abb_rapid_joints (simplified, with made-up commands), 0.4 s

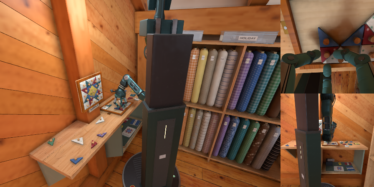R joints -34 -4 126 40 -104 122, 268 208 50, 0 0 -100, 30 -95 0, 30, tips 0 -24 152, 20 12 152, -20 11 152. Torso joints 682. Base. Camera -746 324 635, 87 -25 -42, -27 -96 1
MoveAbsJ [-33.6,-4.2,125.6,39.7,-104.2,122.4], v10, fine, tool0;
g_MoveTo 30.3;
Set_thumb [0.0,-24.2,151.9];
Set_index [20.1,11.6,151.9];
Set_middle [-19.8,11.5,151.8];
Set_torso [682.0];
Set_base [0.0,0.0,0.0];

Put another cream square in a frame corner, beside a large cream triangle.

MoveAbsJ [-24.7,-2.3,128.8,40.4,-107.9,124.7], v150, fine, tool0;
g_MoveTo 33.9;
Set_thumb [0.0,-25.0,152.0];
Set_index [21.1,12.6,152.1];
Set_middle [-20.9,12.0,152.0];
